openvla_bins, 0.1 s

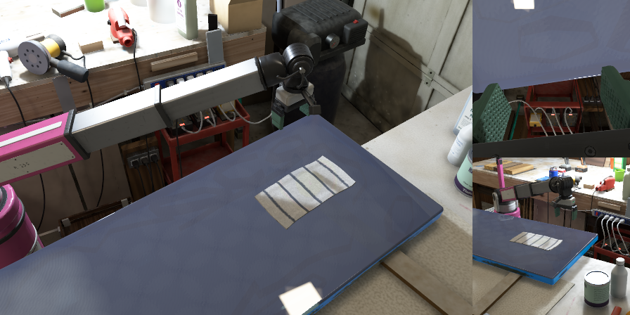R 159 -118 1260, 0 71 70, -81 41 -42, 94. Camera 1867, 1 -71 -71

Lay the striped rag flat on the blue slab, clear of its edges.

done
